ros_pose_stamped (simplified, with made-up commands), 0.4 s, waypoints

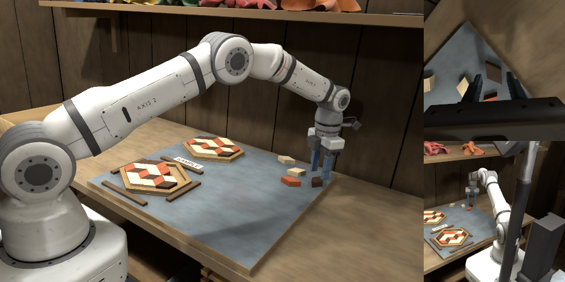R 725 -284 63, 1 0 -100, -59 -81 0, 44. Base. Camera -171 -536 495, 75 55 -37, 60 -80 4
pose: {position: {x: 0.7250, y: -0.2843, z: 0.0629}, orientation: {x: -0.951, y: 0.309, z: -0.002, w: 0.001}}
gripper: {position: 0.0444}
base: {forward: 0.0000, left: 0.0000, turn_left: 0.000}

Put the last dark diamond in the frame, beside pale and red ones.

pose: {position: {x: 0.7243, y: -0.2837, z: 0.0442}, orientation: {x: -0.951, y: 0.309, z: -0.003, w: 0.001}}
gripper: {position: 0.0404}
